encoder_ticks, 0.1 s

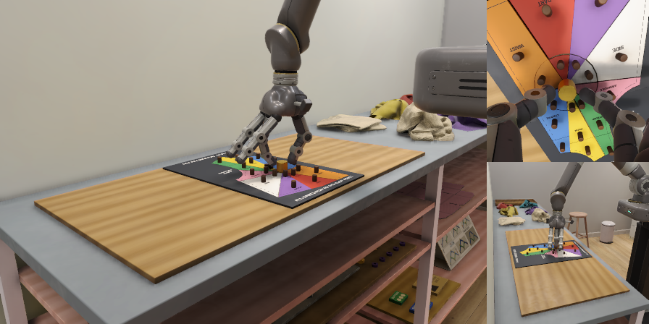R joints 7 45 7 107 -12 31 -82, 583 1 55, 1 5 -100, 24 97 5, 32, tips 0 -29 176, 30 125 157, 0 26 178, -30 125 157. Torso joints 808. Base. Camera -153 671 315, 77 -58 -26, -60 -80 -3
2124,2560,2123,3270,1910,2405,1109,32,0,-29,176,30,125,157,0,26,178,-30,125,157,808,0,0,2048

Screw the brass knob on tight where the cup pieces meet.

2168,2572,2178,3258,1825,2431,920,32,0,-29,176,30,125,157,0,26,178,-30,125,157,808,0,0,2048
